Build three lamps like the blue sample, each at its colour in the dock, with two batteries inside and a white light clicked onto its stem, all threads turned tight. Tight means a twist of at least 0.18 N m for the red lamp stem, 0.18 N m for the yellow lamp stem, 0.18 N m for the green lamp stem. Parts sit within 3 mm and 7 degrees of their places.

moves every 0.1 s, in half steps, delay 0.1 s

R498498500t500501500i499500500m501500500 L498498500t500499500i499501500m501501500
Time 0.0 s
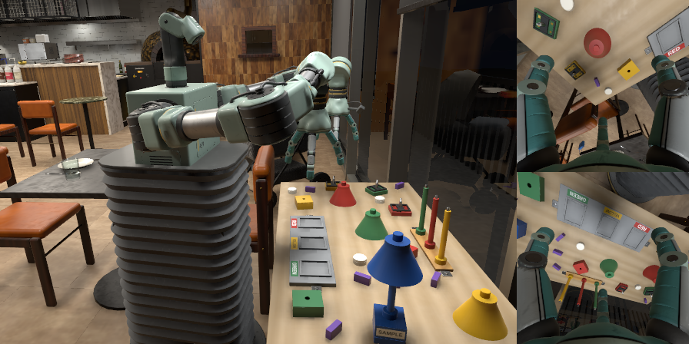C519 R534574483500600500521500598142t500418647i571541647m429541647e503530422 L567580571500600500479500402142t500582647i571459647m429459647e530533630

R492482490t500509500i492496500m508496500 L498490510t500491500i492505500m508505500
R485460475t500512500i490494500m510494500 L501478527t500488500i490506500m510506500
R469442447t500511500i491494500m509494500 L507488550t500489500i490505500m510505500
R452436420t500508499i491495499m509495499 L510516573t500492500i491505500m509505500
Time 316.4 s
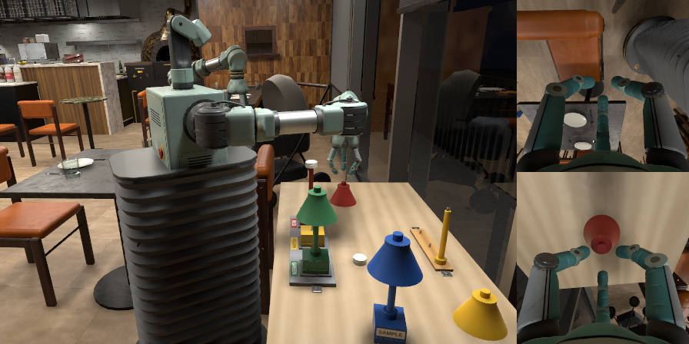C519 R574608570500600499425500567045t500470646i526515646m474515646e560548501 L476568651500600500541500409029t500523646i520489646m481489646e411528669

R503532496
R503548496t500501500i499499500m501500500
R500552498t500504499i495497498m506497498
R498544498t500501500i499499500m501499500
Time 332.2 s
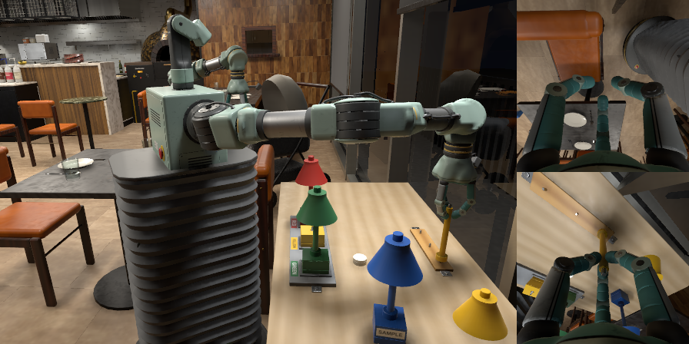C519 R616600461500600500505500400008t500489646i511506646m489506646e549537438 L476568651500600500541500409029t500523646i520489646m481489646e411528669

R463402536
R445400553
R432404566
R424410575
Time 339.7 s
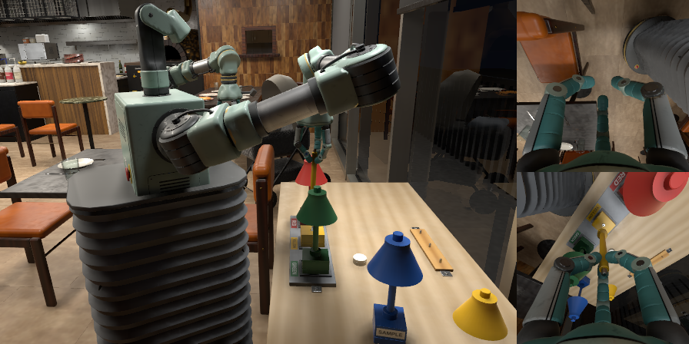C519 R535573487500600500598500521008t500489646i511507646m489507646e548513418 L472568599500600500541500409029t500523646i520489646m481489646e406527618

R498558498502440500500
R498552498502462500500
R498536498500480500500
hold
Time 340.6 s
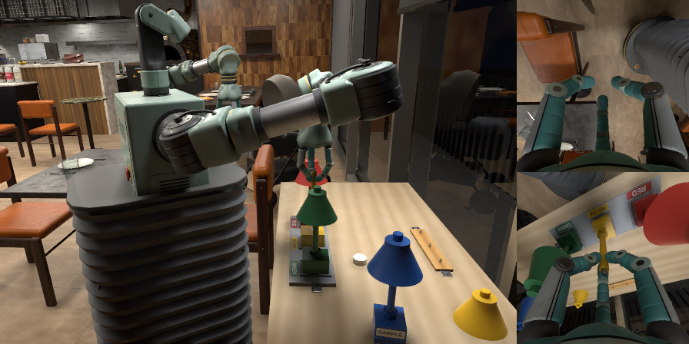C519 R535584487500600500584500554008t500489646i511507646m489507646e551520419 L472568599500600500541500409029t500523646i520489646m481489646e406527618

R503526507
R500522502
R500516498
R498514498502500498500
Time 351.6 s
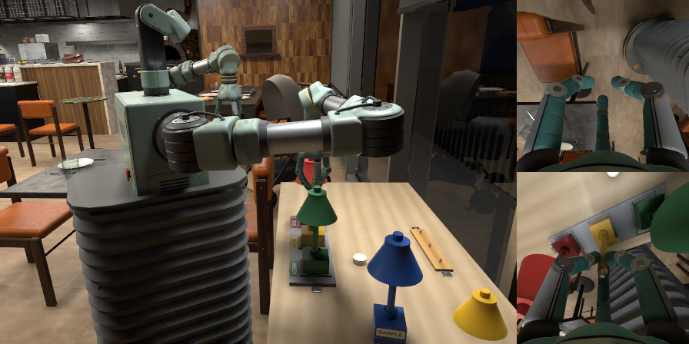C519 R536592488500600500410500455009t500488646i510506645m490507646e554539420 L472568599500600500541500409029t500523646i520489646m481489646e406528618

R498496498500642500500
R498494498500640500500
R498496498500640500500
R498496498500640500500i484495491m511487492
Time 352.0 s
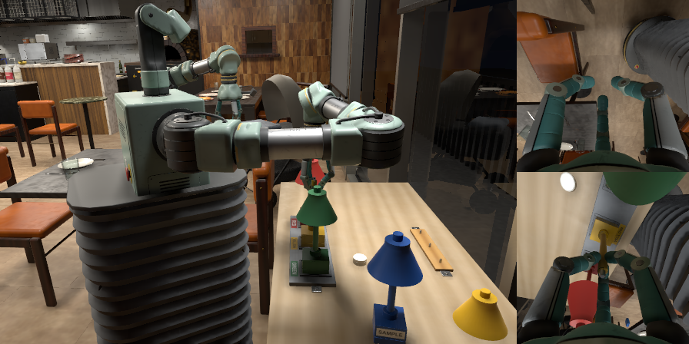C519 R536592488500600500406500534009t500488646i510506645m489507646e555544421 L472568599500600500541500409029t500523646i520489646m481489646e406528618

R498496498500642500500e500544512
R498496498502642500500t500510495i486497493m508488493
R498496498502642500500t500512494i485495492m510488492
R498496498500618500500i485494491m512488491
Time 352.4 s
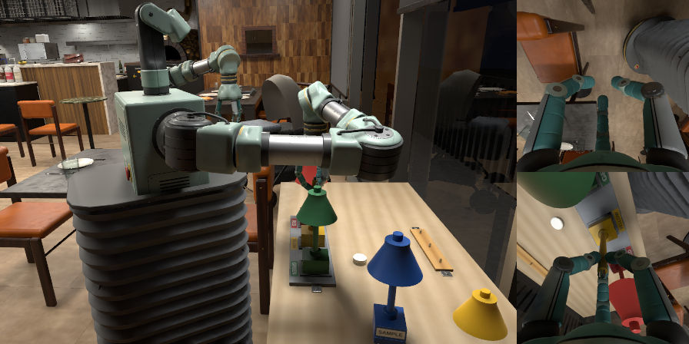C519 R536592488500600500459500591009t500488646i510506645m489507646e555551423 L472568599500600500541500409029t500523646i520489646m481489646e406528618

R496496497500574500500
R498496498500534500500
hold
hold
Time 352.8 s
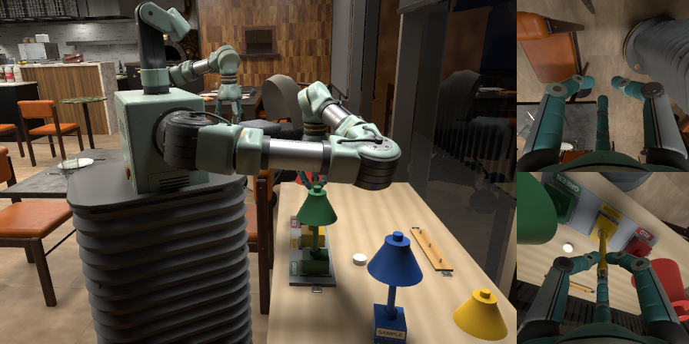C519 R536592488500600500510500599009t500488646i509507645m488506646e555555424 L472568599500600500541500409029t500523646i520489646m481489646e406528619

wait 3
R498494498
hold
R499494496
Rt500513493i487493492m513489491
R499494496
R498494498
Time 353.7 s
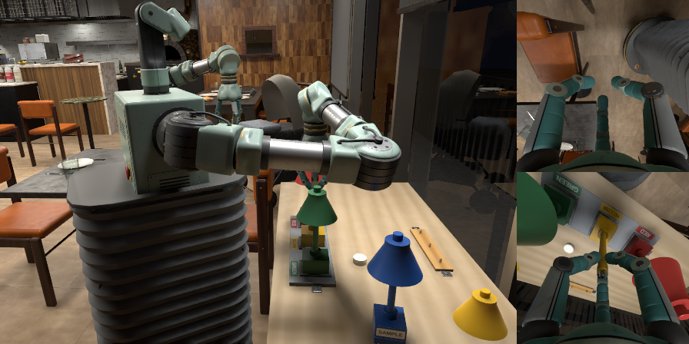C519 R536592488500600500511500599009t500488646i509506645m488506646e555555424 L472568599500600500541500409029t500523646i520489646m481489646e406528619

hold
R498494498500494500500t500510495i490495494m510492494
R498496498500456500500t500503498i496498498m504497498
R498496498500412500500t500499500i501500500m499500500
R498496498500378500500t500498500i502501500m498501500
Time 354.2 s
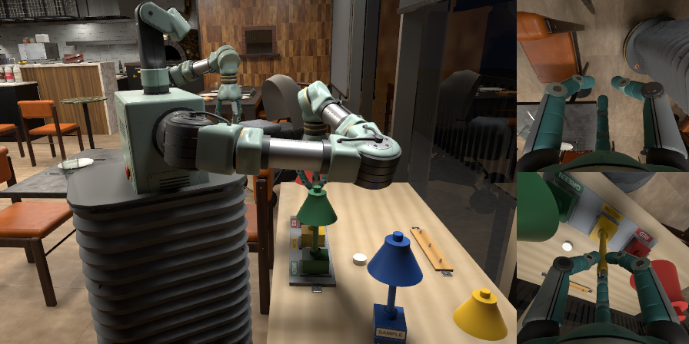C519 R536592488500600500499500600010t500487646i510507646m487506646e555554424 L472568599500600500541500409029t500523646i520489646m481489646e406528619

R498496498500364500500t500497500i503501500m498502500
R498496498500360500500t500496500i503502500m497503500
R499498496500360500500t500494500i506503500m496503500
R501498496500360500500i506502500
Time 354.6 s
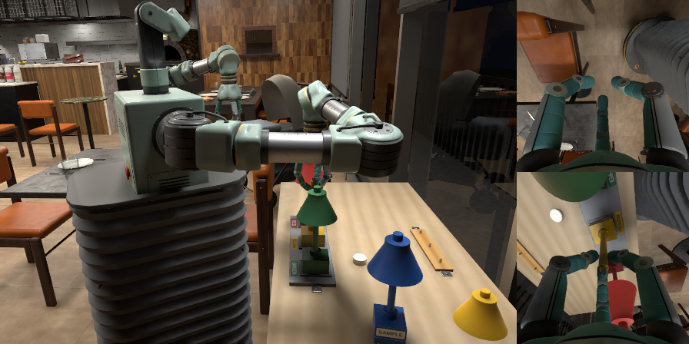C519 R536591488500600500430500571018t500483647i513509646m485508646e555548422 L471568599500600500541500409029t500523646i520489646m481489646e406528619

R499498496500360500500i504501500
R498498498500358500500m499501500
R498498498500358500500
R498498498500358500500e497470495
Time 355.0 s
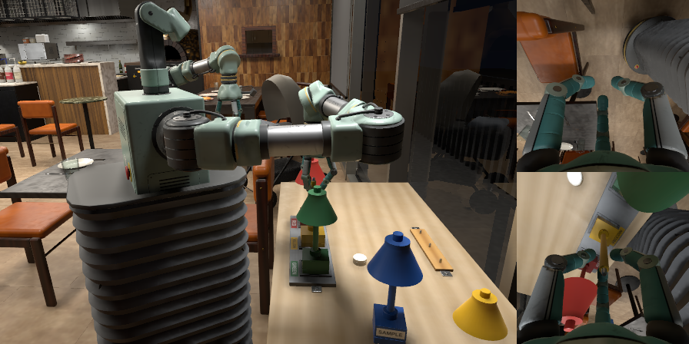C519 R536592488500600500400500499025t500479647i518510646m482510646e555541421 L472568599500600500541500409029t500523646i520489646m481489646e406528619

R498498498500360500500 Le504498499
R499498496500360500500
R498494498500360500500
R499498496500358500500
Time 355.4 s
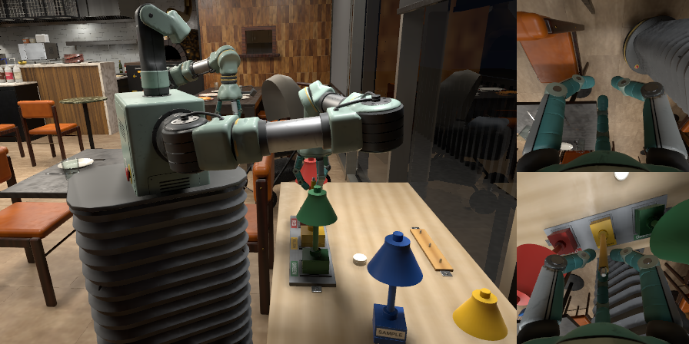C519 R536591488500600500431500427026t500479647i518510646m482510646e554536420 L472568600500600500541500409029t500523646i520489646m481489646e406528618

R498498498500358500500
R498498498500358500500
R498498498502358500500
R500498498502358500500
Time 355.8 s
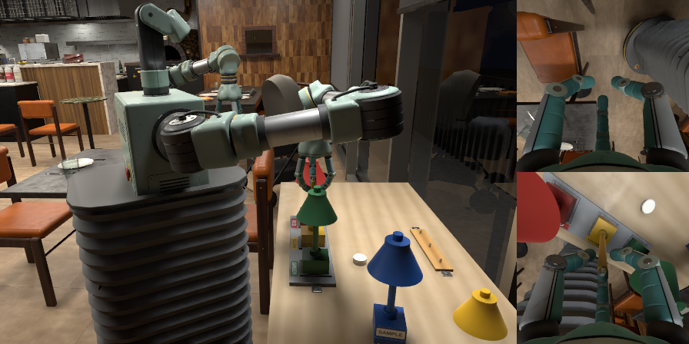C519 R536592488500600500506500400026t500479647i518510646m482510646e553530420 L472568599500600500541500409029t500523646i520489646m481489646e406527618

R499498496500358500500
R501498496500360500500
R498496498500360500500
R498496498500360500500
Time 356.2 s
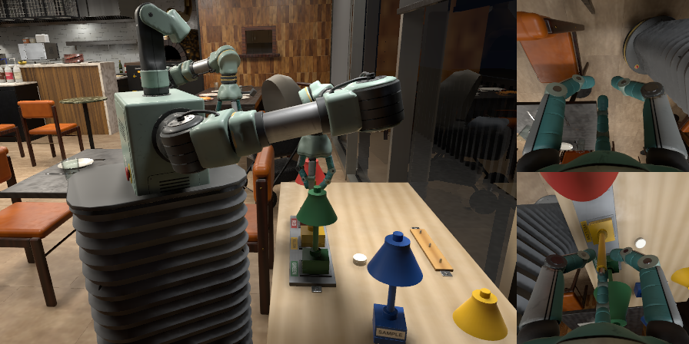C519 R536592488500600500576500435026t500479647i518510646m482510646e553526420 L472568599500600500541500409029t500523646i520489646m481489646e406527618

R498498498500358500500
R498498498500358500500
R498498498500358500500
R498498498500358500500
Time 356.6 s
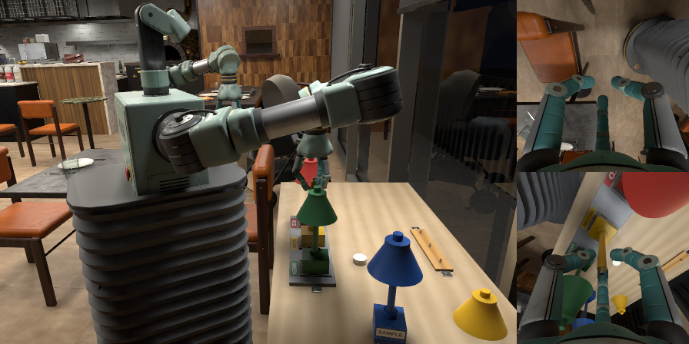C519 R536592488500600500599500510026t500479647i518510646m482510646e552522420 L472568599500600500541500409029t500523646i520489646m481489646e406527618

R500498498500366500500
R499498496500404500500
R501498496500448500500
R499498496
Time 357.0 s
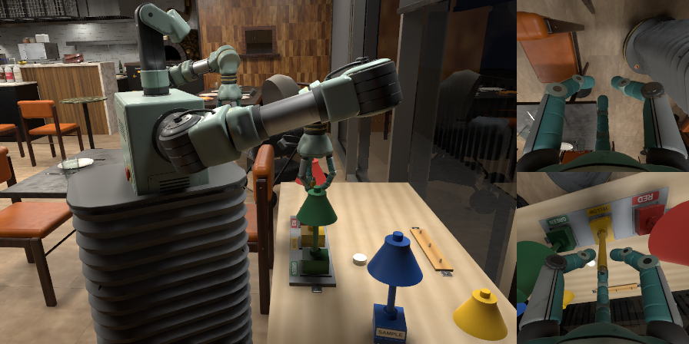C519 R536591488500600500571500571026t500479647i518510646m482510646e551519421 L472568599500600500541500409029t500523646i520489646m481489646e406527618

R498498498500494500500
hold
hold
hold
hold
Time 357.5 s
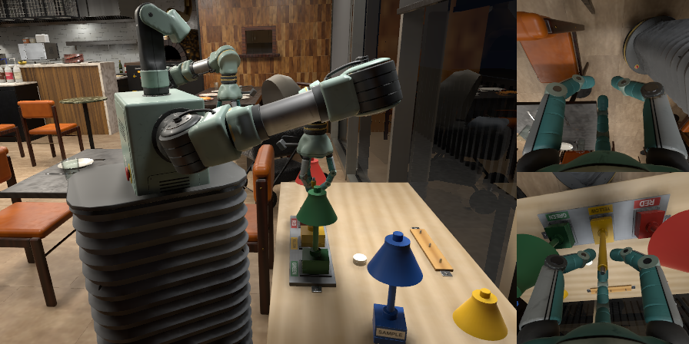C519 R536591488500600500567500574026t500479647i518510646m482510646e551518421 L472568599500600500541500409029t500523646i520489646m481489646e406527618

hold
R498500498
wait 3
Rt500504500i498499500m503498500
Rt500505500i492495500m508495500
Rt500505500i492495501m504498500
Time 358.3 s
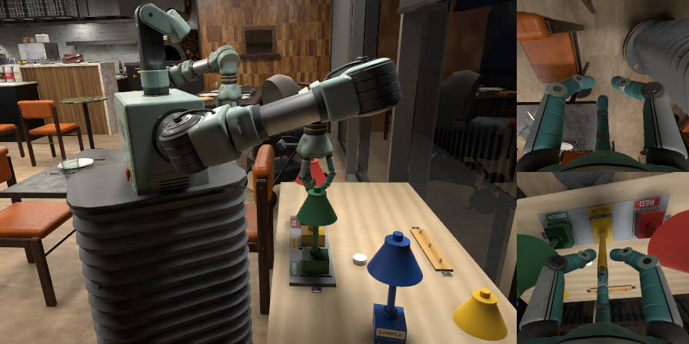C519 R536592488500600500567500574023t500481647i517510646m483510646e551519421 L472568599500600500541500409029t500523646i520489646m481489646e406527618

Rt500505500i496498500m504498500
Rt500505500i497498500m503498500
Rt500502499i496498498m504498499
Rt500505497i492495495m508496496
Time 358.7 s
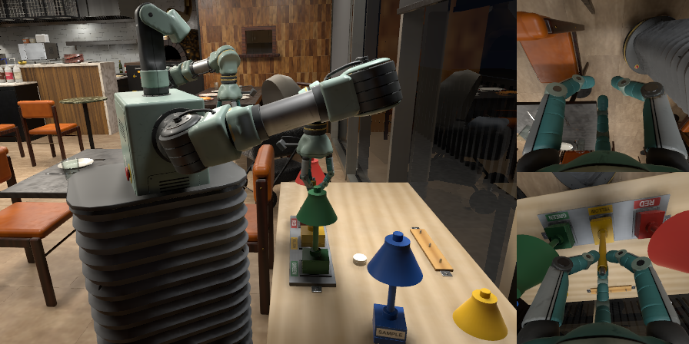C519 R536592488500600500567500574012t500486647i512507647m488507647e551519421 L471568599500600500541500409029t500523646i520489646m481489646e406527618

Rt500507495i489493493m510494494
R501498496502508500500t500508496
R499498496502546500500
R499496496502588500500
R498496498500622500500
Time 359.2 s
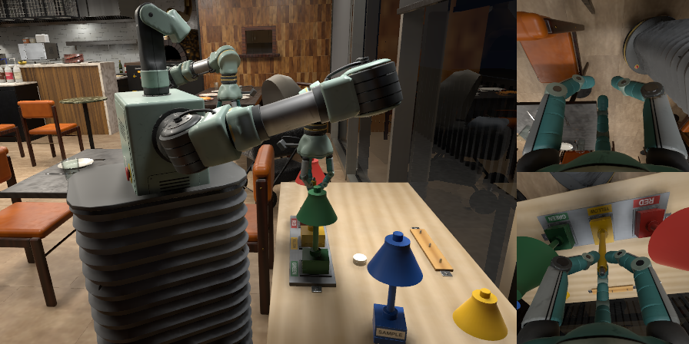C519 R536592488500600500572500569009t500486646i511506646m490506646e551519420 L472568600500600500541500409029t500523646i520489646m481489646e406527618

R498496498500636500500i489495494
R498498498500640500500
R498496498500642500500t500509495i487494493m509494494
R498496498500642500500t500510495i486493492m511493493
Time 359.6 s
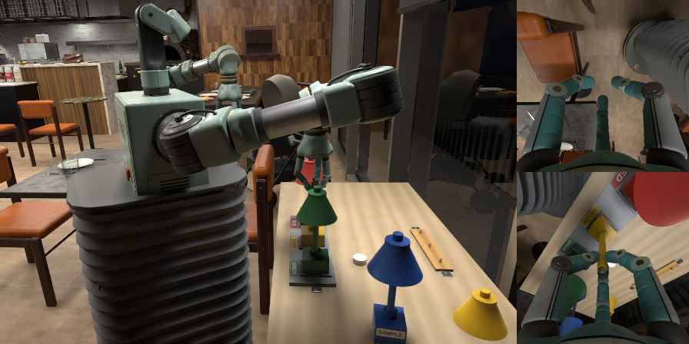C519 R536592488500600500600500505009t500486646i511505646m490506646e552522420 L472568599500600500541500409029t500523646i520489646m481489646e406527618

R498496498500642500500t500511494i484493491m512492492
R500496498500642500500
R498498498502642500500m512491492
R498496498500642500500
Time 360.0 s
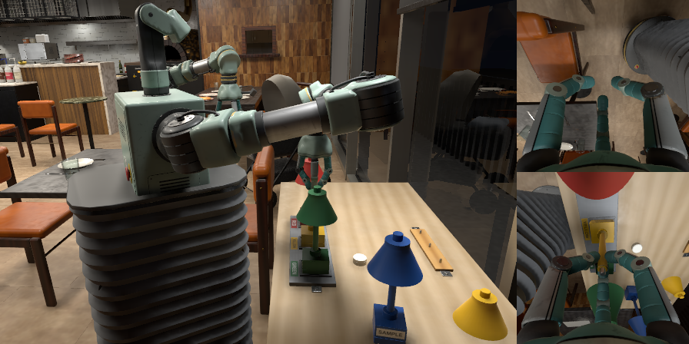C519 R536592488500600500572500431009t500487646i511506646m491506645e553526420 L472568599500600500541500409029t500523646i520489646m481489646e406527618

R498498498500642500500
R498496498500642500500
R498496498500642500500
R498496498500642500500
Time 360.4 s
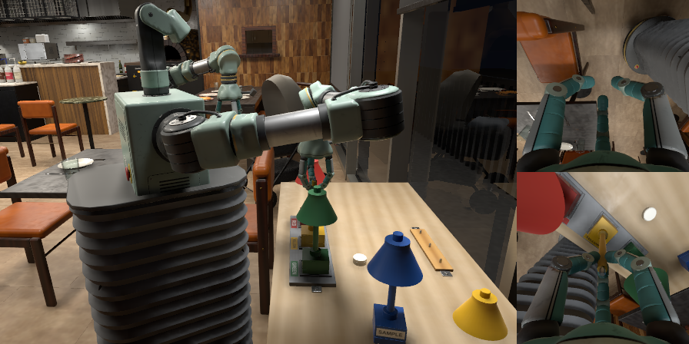C519 R536592488500600500500500400009t500487646i511506646m491506645e553531420 L472568599500600500541500409029t500523646i520489646m481489646e406527618

R498496498500642500500e506538503
R498496498500642498500
R498498498500642500500
R498496498500642500500
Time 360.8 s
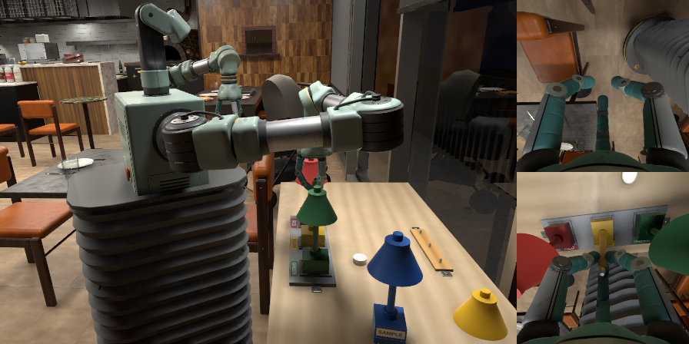C519 R536592488500600500427500431009t500487646i511506646m491506645e554536420 L472568599500600500541500409029t500523646i520489646m481489646e406528618

R498496498500642500500
R500496498500642500500
R498496498500642500500
R498496498500642500500
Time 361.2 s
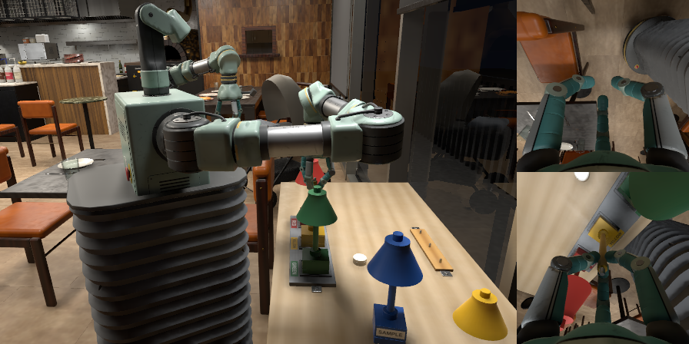C519 R536592488500600500400500505009t500487646i511506646m491506645e555542421 L472568599500600500541500409029t500523646i520489646m481489646e406527618

R498496498500642500500
R498496498500642500500
R498496498500642500500
R498496498500642498500
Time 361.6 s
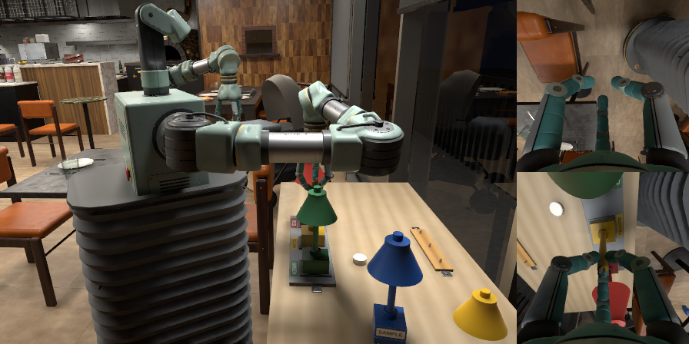C519 R536592488500600500435500576009t500487646i511506646m491506645e555548422 L472568599500600500541500409029t500523646i520489646m481489646e406527618

R498496498500634498500
R498496498500596500500t501511494m511490492
R498496498500554500500
Rt501507496i489496494m506493495
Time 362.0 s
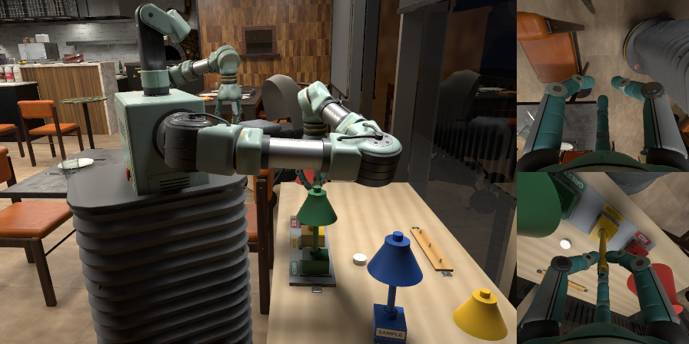C519 R536592488500600500504500600009t500487646i511506646m491506645e555554424 L472568599500600500541500409029t500523646i520489646m481489646e406527618

Rt501507496
Rt501507496
Rt501508496
hold
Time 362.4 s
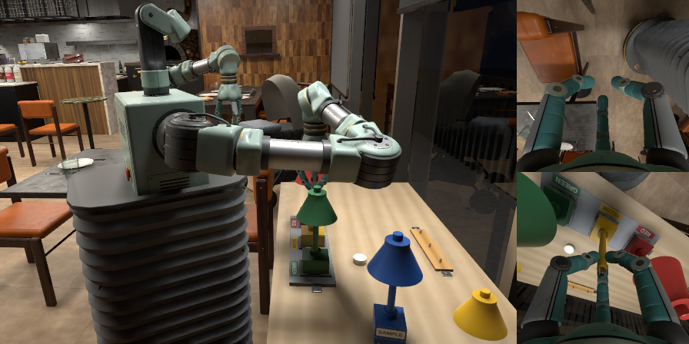C519 R536592488500600500513500599009t500486646i511506646m490505645e555554424 L472568599500600500541500409029t500523646i520489646m481489646e406527618

hold
R499494496
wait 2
R498494498502454500500t500504499i495498498m504497498
R498494498500410500500t500501500i499500500m501500500
R498494498500374500500t500499500i501501500m499501500e502466492
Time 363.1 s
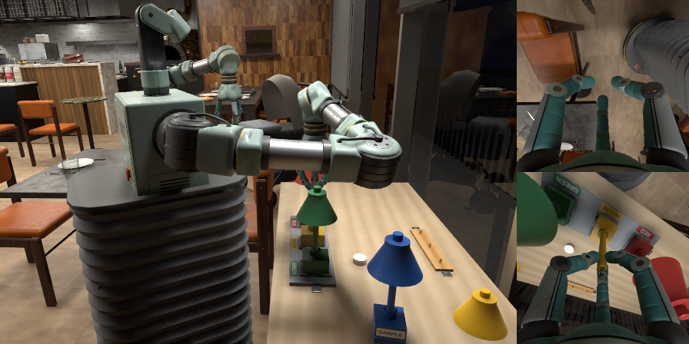C519 R536592488500600500508500600010t500486646i511506646m489505645e555554424 L472568599500600500541500409029t500523646i520489646m481489646e406528618

R498496498500362500500t500497499i503501499m498502499
R498496498500360500500t500496499i504501499m497502499
R499498496500358500500t500496500m496502500
R499498496500358500500t500498500
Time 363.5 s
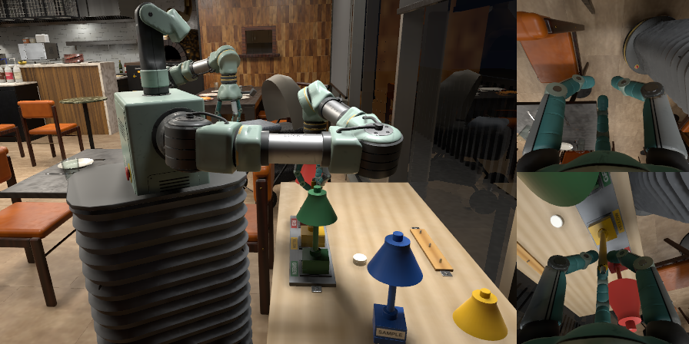C519 R536591488500600500438500579015t500483645i513508646m487507645e555548422 L471568600500600500541500409029t500523646i520489646m481489646e406527618

R499498496500358500500i503501501m497502501
R498498498500358500500t500499501i503502501m497502501
R498498498500358500500t500498501
R498498498500358500500
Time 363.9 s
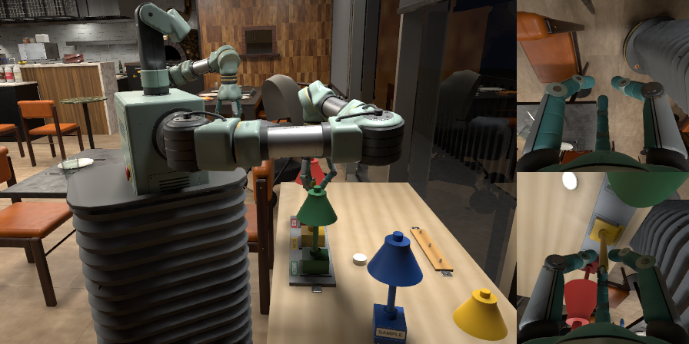C519 R536591488500600500400500509022t500481646i516509646m484509646e555541421 L472568599500600500541500409029t500523646i520489646m481489646e406527618

R498498498500358500500m499501500
R501498496500358500500
R499498496500358500500
R498496498500358500500
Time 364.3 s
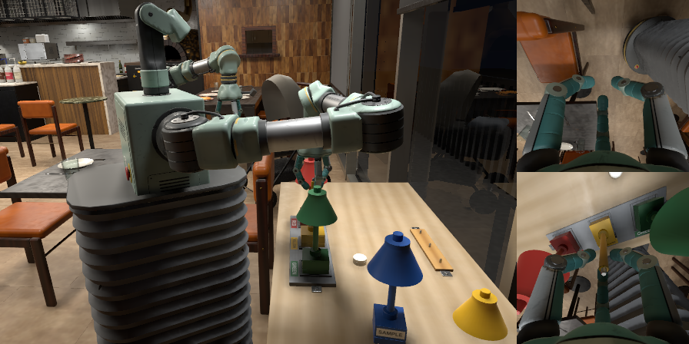C519 R536592488500600500425500434025t500479646i518510647m482510646e554535420 L472568599500600500541500409029t500523646i520489646m481489646e406527618

R498496498502356500500
R498498498502356500500
R499498496500358500500
R501498496500358498500
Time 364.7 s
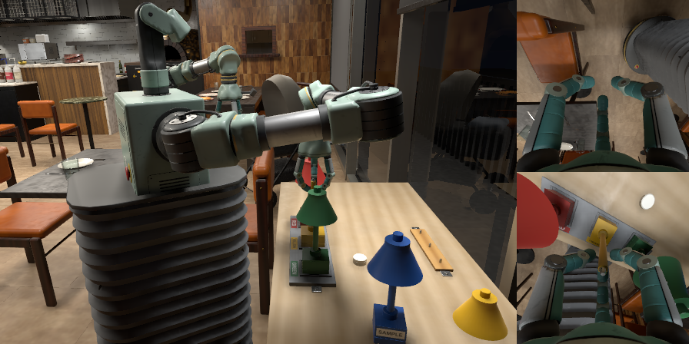C519 R536591488500600500497500400025t500479646i518510647m482510646e553530420 L472568599500600500541500409029t500523646i520489646m481489646e406527618

R498498498500358500500
R498498498500358500500
R498498498500358500500
R500496498500358500500
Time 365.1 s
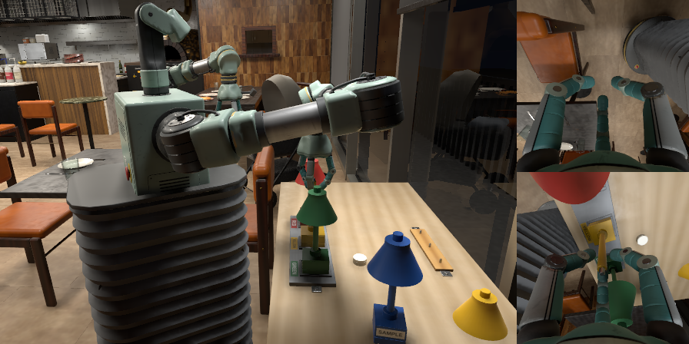C519 R536592488500600500570500429025t500479646i518510647m482510646e553526420 L472568599500600500541500409029t500523646i520489646m481489646e406527618

R498498498500358500500
R498498498500358500500
R498498498500356500500
R498498498500356500500
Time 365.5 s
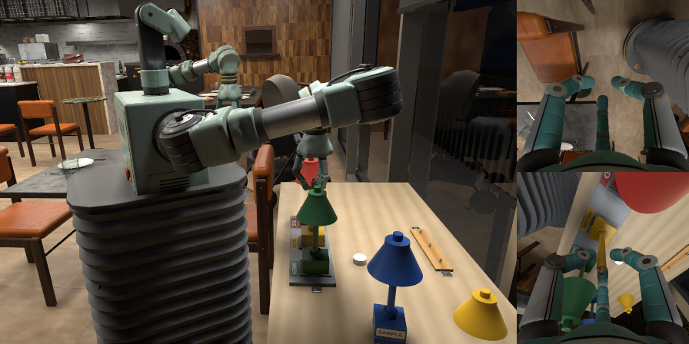C519 R536592488500600500600500502025t500479646i518510647m482510646e552522420 L472568599500600500541500409029t500523646i520489646m481489646e406527618

R500496498500364500500
R498498498500404500500
R500498498500446500500
R499498496
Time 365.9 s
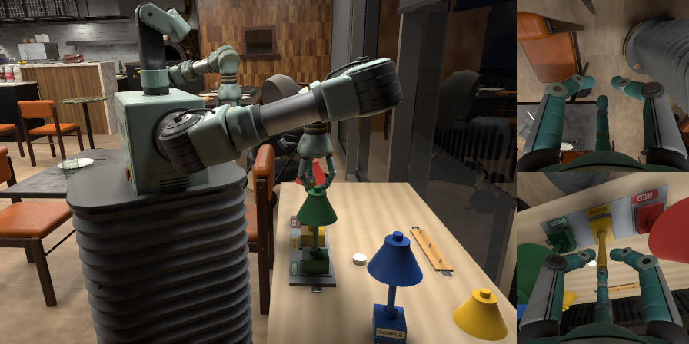C519 R536591488500600500572500570025t500479646i518510647m482510646e551518421 L472568599500600500541500409029t500523646i520489646m481489646e406527618

hold
hold
R498498498
hold
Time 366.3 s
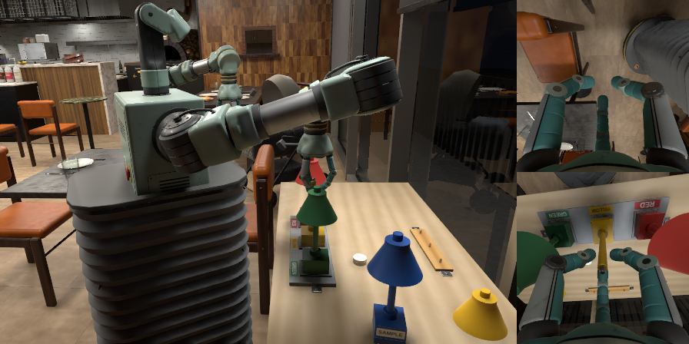C519 R536591488500600500565500576025t500479646i518510647m482510646e551518421 L472568599500600500541500409029t500523646i520489646m481489646e406527618

hold
R498500498
hold
R498500498
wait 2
Rt500505500i496498500m506496500
Rm508495500
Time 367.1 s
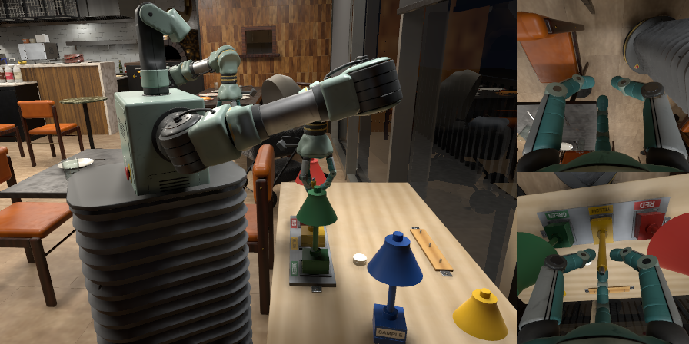C519 R536592488500600500565500576025t500479646i518510647m482510646e551518421 L472568599500600500541500409029t500523646i520489646m481489646e406527618

Rt500505500i496497500m504498500
Rt500505500i496497500m504498500
Rt500505500i496497500m503499500
Rt500502499i498499499m502499499
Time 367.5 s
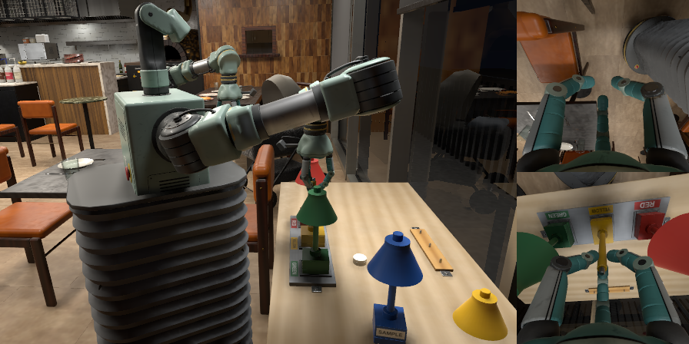C519 R536592488500600500565500576013t500485647i513507647m488507647e551518421 L472568599500600500541500409029t500523646i520489646m481489646e406527618

Rt500506496i492496495m508495495
Rt500510494i487493491m513492491
R500498498502526500500t500512494i486492491m515491491
R500496498502568500500t500509495i489494494m512493493
R498496498500608500500t500507497i492496496m509494495
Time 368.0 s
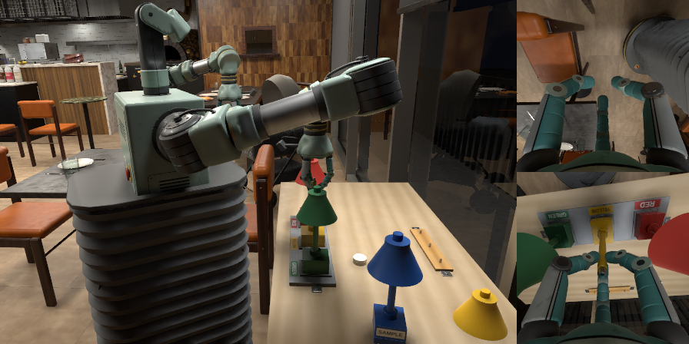C519 R536592488500600500567500574009t500487646i511506645m490506645e551518421 L472568600500600500541500409029t500523646i520489646m481489646e406527618

R498496498500630500500m508494495
R498496498500640500500i490496495
R498498498500642500500t500508496m508493495
R498498498500644500500t500509495i488495493m510492493
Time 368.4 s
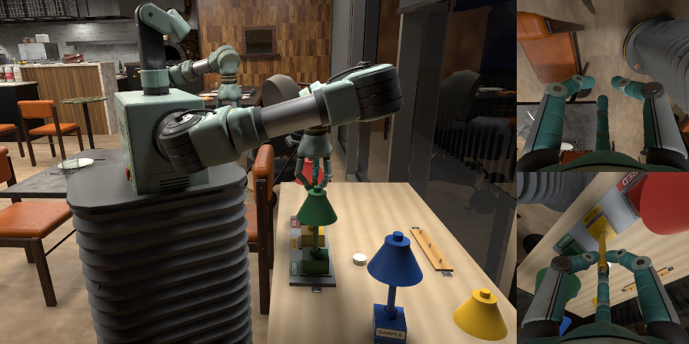C519 R536592488500600500598500517009t500486646i512505646m491506645e552521420 L472568599500600500541500409029t500523646i520489646m481489646e406527618

R498498498500642500500t500511494i486494492m511491492
R498496498500642500500i485494492m512490492
R500496498500642498500
R498496498500644498500
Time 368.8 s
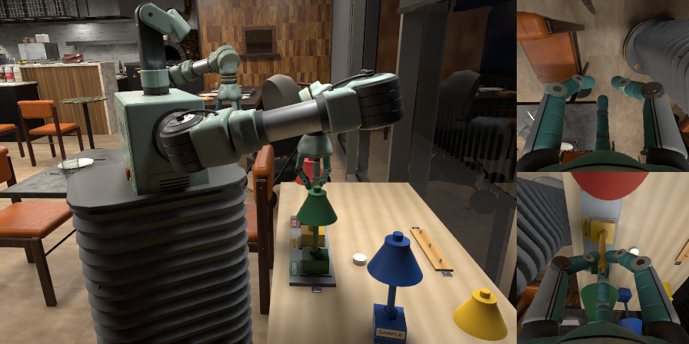C519 R536592488500600500580500440009t500487646i512505645m491506645e553525420 L472568599500600500541500409029t500523646i520489646m481489646e406527618

R498496498500644500500
R498498498502644500500
R498496498502642500500
R499498496500642500500
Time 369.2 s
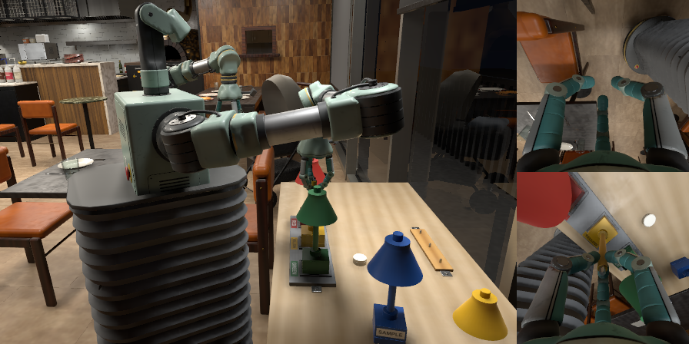C519 R536592488500600500511500401009t500487646i511505645m491506645e553530420 L472568599500600500541500409029t500523646i520489646m481489646e406527618

R499498496500642500500
R498496498500644500500m511489492
R498496498500644500500e505542505
R498496498500642500500
